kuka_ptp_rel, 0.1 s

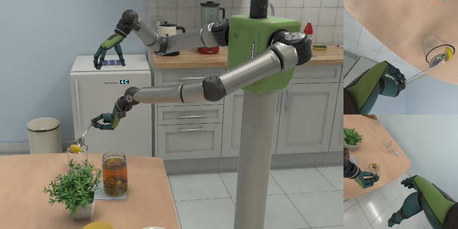R joints 58 55 -34 105 58 -90 30, 576 -327 368, 0 0 -100, 100 5 0, 96, tips 15 -12 123, 21 106 124, 4 106 125, -13 107 122, -28 104 102. L joints 68 -7 -86 45 71 -33 -160, 701 -216 163, 74 -65 -14, 29 12 95, 0, tips 15 -41 123, 23 -53 125, 6 -51 125, -10 -43 56, -22 -42 51. Camera 1178 1304 771, -46 -82 -34, -88 48 1

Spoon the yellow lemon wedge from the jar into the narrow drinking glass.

L: PTP_REL {A1 -0.20, A2 -0.28, A3 0.85, A4 -1.19, A5 2.06, A6 1.35, A7 0.64}
